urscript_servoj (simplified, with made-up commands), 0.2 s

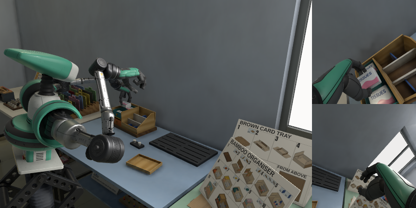R joints 80 73 -10 135 74 -98 46, 399 -268 1255, 50 0 -87, 87 1 50, 18, tips 15 30 124, 24 63 125, 7 63 125, -10 41 66, -21 39 59. L joints 94 60 -83 71 70 -59 30, 657 432 932, -1 0 -100, -97 -24 1, 45, tips 15 -16 125, 24 -75 125, 6 -75 125, -10 -43 56, -22 -42 51. Torso joints 217. Base. Camera -159 -1327 1605, 49 80 -33, 85 -52 1
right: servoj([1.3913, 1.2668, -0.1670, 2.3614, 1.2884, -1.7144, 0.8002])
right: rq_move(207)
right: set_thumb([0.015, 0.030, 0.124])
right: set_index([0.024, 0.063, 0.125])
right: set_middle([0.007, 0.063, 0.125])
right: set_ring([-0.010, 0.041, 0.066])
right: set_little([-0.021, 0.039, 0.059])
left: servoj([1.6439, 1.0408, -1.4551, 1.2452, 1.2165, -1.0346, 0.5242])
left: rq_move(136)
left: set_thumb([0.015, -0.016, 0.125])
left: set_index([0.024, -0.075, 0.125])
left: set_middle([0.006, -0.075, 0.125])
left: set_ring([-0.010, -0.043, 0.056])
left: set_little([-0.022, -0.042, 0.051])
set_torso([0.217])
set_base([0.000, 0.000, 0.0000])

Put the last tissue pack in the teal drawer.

right: servoj([1.3923, 1.2661, -0.1681, 2.3613, 1.2879, -1.7150, 0.8004])
right: rq_move(206)
right: set_thumb([0.015, 0.031, 0.124])
left: servoj([1.6241, 1.0320, -1.4578, 1.2319, 1.2049, -1.0057, 0.5287])
left: rq_move(175)
left: set_thumb([0.016, -0.027, 0.123])
left: set_index([0.023, -0.069, 0.125])
left: set_middle([0.006, -0.070, 0.124])
